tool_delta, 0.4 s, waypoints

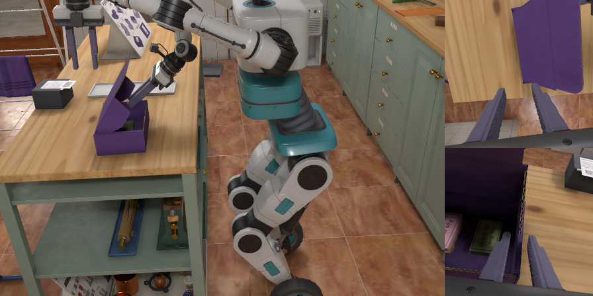R -340 685 1542, -77 64 -6, -7 0 100, 30. L -418 480 1355, -6 100 0, 100 6 7, 44. Base. Camera 762, -2 50 87, 100 4 0

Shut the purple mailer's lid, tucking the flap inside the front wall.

R500500499500500500500 L516499505501500499500 B500500500
